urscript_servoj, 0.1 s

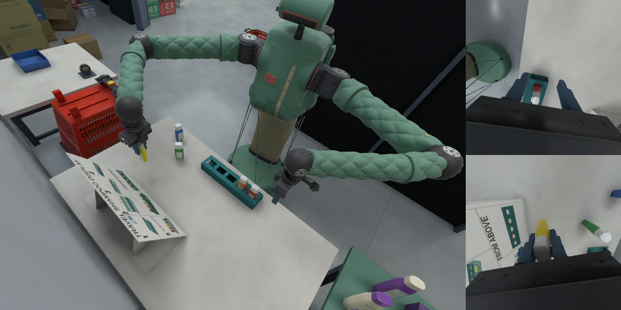R joints 90 49 -87 95 -91 93 -44, 838 -287 166, 1 -1 -100, -100 -1 -1, 26. L joints 99 59 -97 117 94 -89 140, 690 285 172, 0 0 -100, 99 -13 0, 58. Torso joints 601. Base. Camera 1187 278 891, -59 -26 -76, -53 84 12
servoj([1.5687, 0.8474, -1.5098, 1.6621, -1.5842, 1.6216, -0.7659]) # right
rq_move(194) # right
servoj([1.7245, 1.0250, -1.6853, 2.0341, 1.6409, -1.5470, 2.4452]) # left
rq_move(120) # left
set_torso([0.601])
set_base([0.000, 0.000, 0.0000])

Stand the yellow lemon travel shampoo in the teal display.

servoj([1.5586, 0.8144, -1.5013, 1.7345, -1.5813, 1.6198, -0.6433]) # right
rq_move(208) # right
set_base([0.000, 0.000, 0.0002])
